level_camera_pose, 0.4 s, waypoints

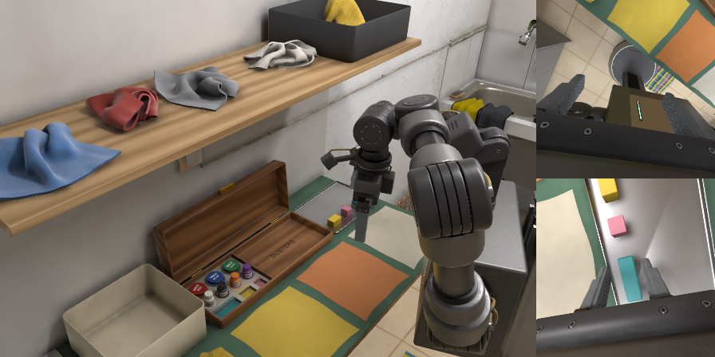R 331 976 1551, -26 93 -28, -74 0 68, 44. L 201 605 844, 0 100 0, 32 0 95, 110. Base. Camera 1060, 0 52 86, 100 0 0
R583744638474593472426500568044 L550651461500600500532500595110 B500500500

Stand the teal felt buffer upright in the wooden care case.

R587748641475593472426500567044 L550651461500600500531500595110
